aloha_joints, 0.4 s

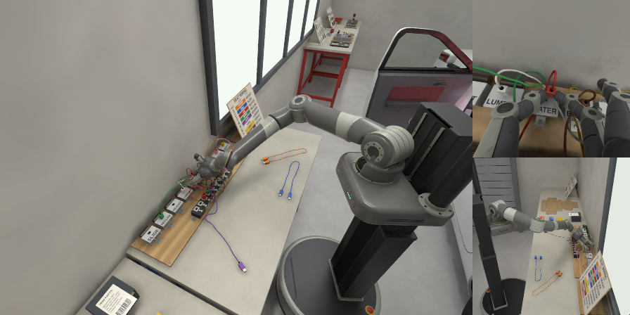R joints 60 93 66 93 46 -60 7, 789 -226 82, 69 -30 -66, -31 -95 10, 11, tips 0 -20 176, 30 94 176, 0 15 178, -30 95 177. Torso joints 900. Base. Camera 528 639 951, 4 -76 -65, -100 -4 -1
[1.052, 1.630, 1.152, 1.628, 0.807, -1.041, 0.117, 0.07, 0.000, -0.020, 0.176, 0.030, 0.094, 0.176, 0.000, 0.015, 0.178, -0.030, 0.095, 0.177, 0.900, 0.000, 0.000, 0.000]

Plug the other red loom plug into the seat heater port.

[1.054, 1.628, 1.151, 1.645, 0.800, -1.044, 0.130, 0.00, 0.000, -0.005, 0.170, 0.030, 0.094, 0.176, 0.000, -0.006, 0.169, -0.030, 0.095, 0.177, 0.900, 0.000, 0.000, 0.000]
